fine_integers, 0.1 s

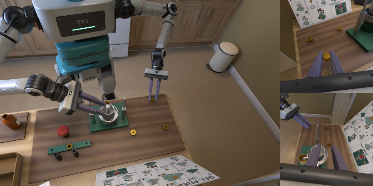R 472 -39 215, 32 74 -59, 92 -40 0, 36. L 441 264 74, 68 -40 -61, -51 -86 0, 25. Base. Camera 840 -124 860, -48 35 -81, 44 89 12
47238,-3885,21479,-20283,-13340,-10314,3595,44130,26395,7365,25380,-6971,12407,2525,0,0,0

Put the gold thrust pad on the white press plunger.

50615,-6865,22979,-21608,-11895,-10989,3585,43656,21865,10064,24911,-7786,12178,2034,-6,0,1
